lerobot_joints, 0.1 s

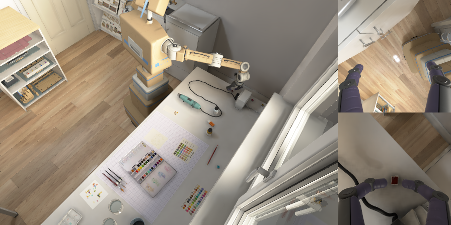R joints 91 52 -134 18 -68 57 98, 385 -630 22, 14 22 -96, 85 -53 0, 26, tips 0 -22 130, 0 21 131. L joints 132 40 -113 112 -83 28 -132, 370 291 192, 0 0 -100, -34 -94 0, 126, tips 0 75 146, 0 -74 147. Torso joints 397. Base. Camera -752 -1182 1406, 36 42 -84, 79 -62 2
{"right_j1.pos": 91.1, "right_j2.pos": 52.1, "right_j3.pos": -133.6, "right_j4.pos": 18.4, "right_j5.pos": -67.7, "right_j6.pos": 56.9, "right_j7.pos": 98.5, "right_grip.pos": 20, "right_thumb_x.pos": 0.0, "right_thumb_y.pos": -21.6, "right_thumb_z.pos": 129.8, "right_index_x.pos": 0.0, "right_index_y.pos": 20.7, "right_index_z.pos": 130.9, "left_j1.pos": 131.6, "left_j2.pos": 40.1, "left_j3.pos": -112.5, "left_j4.pos": 111.8, "left_j5.pos": -82.5, "left_j6.pos": 27.6, "left_j7.pos": -132.2, "left_grip.pos": 100, "left_thumb_x.pos": 0.0, "left_thumb_y.pos": 74.6, "left_thumb_z.pos": 146.0, "left_index_x.pos": 0.0, "left_index_y.pos": -74.1, "left_index_z.pos": 146.5, "t1.pos": 397.3, "forward.pos": 0.0, "left.pos": 0.0, "turn_left.pos": 0.0}

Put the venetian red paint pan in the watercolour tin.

{"right_j1.pos": 88.8, "right_j2.pos": 52.1, "right_j3.pos": -132.9, "right_j4.pos": 18.5, "right_j5.pos": -64.7, "right_j6.pos": 57.3, "right_j7.pos": 100.1, "right_grip.pos": 20, "right_thumb_x.pos": 0.0, "right_thumb_y.pos": -21.7, "right_thumb_z.pos": 129.8, "right_index_x.pos": 0.0, "right_index_y.pos": 20.8, "right_index_z.pos": 130.8, "left_j1.pos": 131.6, "left_j2.pos": 40.0, "left_j3.pos": -112.5, "left_j4.pos": 111.8, "left_j5.pos": -82.5, "left_j6.pos": 27.6, "left_j7.pos": -132.2, "left_grip.pos": 100, "left_thumb_x.pos": 0.0, "left_thumb_y.pos": 74.6, "left_thumb_z.pos": 146.0, "left_index_x.pos": 0.0, "left_index_y.pos": -74.1, "left_index_z.pos": 146.5, "t1.pos": 397.3, "forward.pos": 0.0, "left.pos": 0.0, "turn_left.pos": 0.0}
